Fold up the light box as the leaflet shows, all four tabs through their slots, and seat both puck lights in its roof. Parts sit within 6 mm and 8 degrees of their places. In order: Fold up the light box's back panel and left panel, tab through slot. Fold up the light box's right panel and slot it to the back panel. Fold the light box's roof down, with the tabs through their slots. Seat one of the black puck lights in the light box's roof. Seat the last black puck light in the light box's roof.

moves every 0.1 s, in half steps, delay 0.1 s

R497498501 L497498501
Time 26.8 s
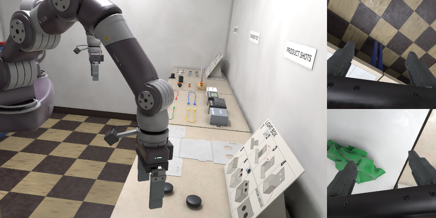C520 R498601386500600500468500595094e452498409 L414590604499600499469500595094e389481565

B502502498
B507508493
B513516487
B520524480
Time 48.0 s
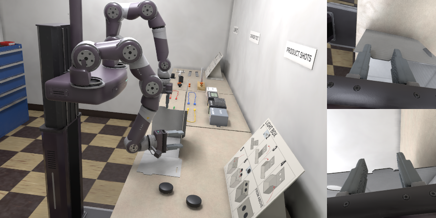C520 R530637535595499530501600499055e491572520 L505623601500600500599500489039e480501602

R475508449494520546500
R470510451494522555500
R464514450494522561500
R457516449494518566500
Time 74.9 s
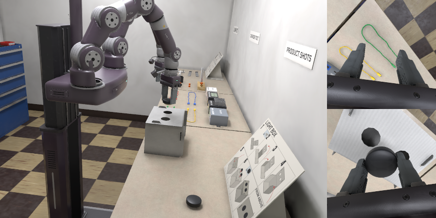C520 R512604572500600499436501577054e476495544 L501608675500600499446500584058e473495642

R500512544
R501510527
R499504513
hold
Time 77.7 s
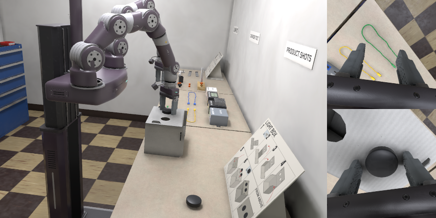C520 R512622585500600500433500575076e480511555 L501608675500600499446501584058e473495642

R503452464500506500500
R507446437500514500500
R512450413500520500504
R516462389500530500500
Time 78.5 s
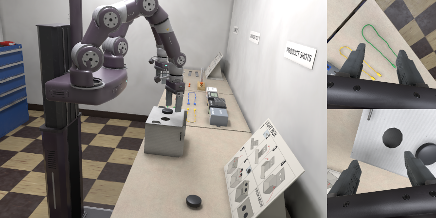C520 R518608553500600501457499590080e480495533 L501608675500600499446501584058e473495642

R521514364498534499500
R521522364498534499500
R522530367498534499500
R521536369497532501500
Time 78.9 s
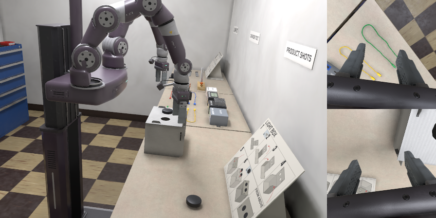C520 R523611526500600501481499598080e485496518 L501608675500600499446501584058e473496642

R520542371497532501500
R521550373498534499500
R520556377498534499500
R519562379496532498500
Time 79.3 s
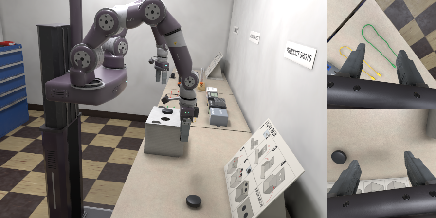C520 R528619500499600501504499600080e491504502 L502608675500600499446501584058e473496642

R519568383496532498500
R519576392498530499500
R517582402498526499500
R514582414497520497500
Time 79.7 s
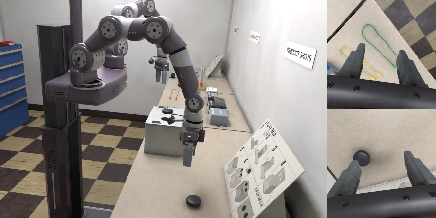C520 R533633476499600501527499596080e496518487 L501608675500600499446501584058e473496642

R511578428497512497500
R508566444498506499500
R505554460
R505538476
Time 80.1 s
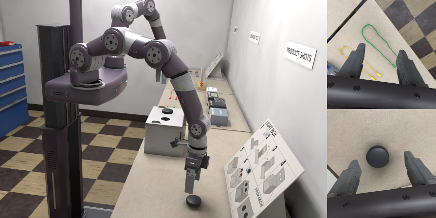C520 R536649461499600501536499593080e498536477 L501608674500600499446501584058e473496642

R502526486
hold
R499502497
hold
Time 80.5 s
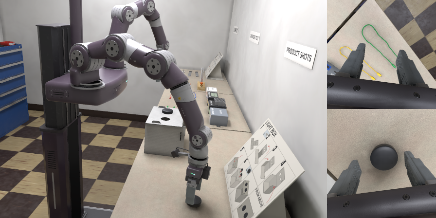C520 R537655457500600500537500593080e499543475 L501608674500600499446501584058e473496642

hold
R502506501500500500497
R505514503500502500495
R507524503498502499495
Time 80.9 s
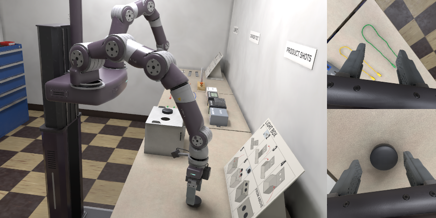C520 R537656457500600500537500593075e499543475 L501608675500600499446501584058e473496642

R506528501499500497495
R502526501
R500518500
hold
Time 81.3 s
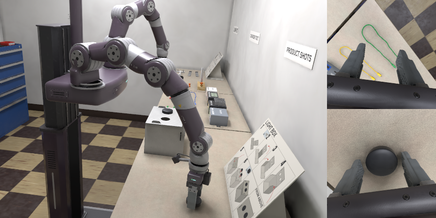C520 R539662458500600500537500593070e499549476 L502608675500600499446501584058e473496642

hold
R498498499
R498498499500500500495
hold
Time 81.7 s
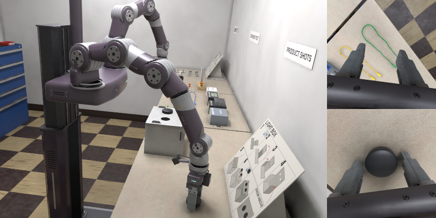C520 R539662458500600500537500593068e499550476 L501608675500600499446501584058e473496642

R498498499500500500495
hold
R497500501500500500495
hold
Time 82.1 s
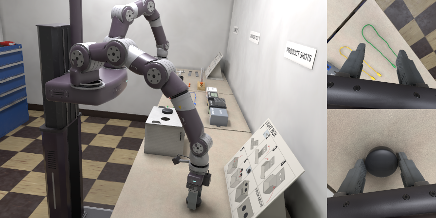C520 R539662458500600500537500593055e499550476 L501608675500600499446500584058e473496642

R497498501500500500495
R498498499
hold
hold
R498498499500500500495
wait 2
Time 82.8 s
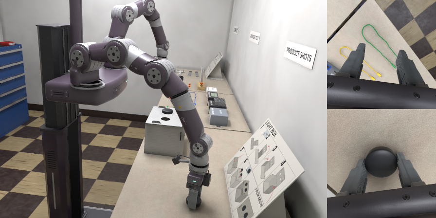C520 R539662458500600500537500593054e499551476 L501608675500600499446501584058e473496642

R497490501
R496480505
R492462516500498500500
R488444530500494500500
R482422549500486500500
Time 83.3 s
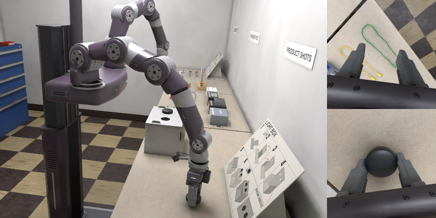C520 R538659459500600499537500593054e499546477 L502608674500600500446500584058e473496642

R476410566502480501500
R471406581502472501500
R468410593501468503500
R467416599501466503500
